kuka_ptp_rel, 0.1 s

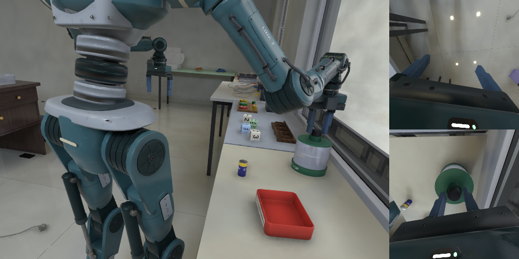R joints 17 35 7 82 31 -105 137, 431 -472 143, 0 0 -100, 53 -85 0, 40. L joints 47 40 -57 95 59 -94 44, 464 218 168, 0 0 -100, 0 100 0, 110. Torso joints 493. Base. Camera -394 -492 369, 82 48 -33, 52 -85 6

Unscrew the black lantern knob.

R: PTP_REL {A1 0.25, A2 0.01, A3 -0.27, A4 -0.43, A5 -0.04, A6 -0.02, A7 -0.26}
R: GRIP(0.0)
L: PTP_REL {A1 0.03, A2 -0.05, A3 -0.01, A4 -0.07, A5 -0.01, A6 -0.01, A7 -0.02}
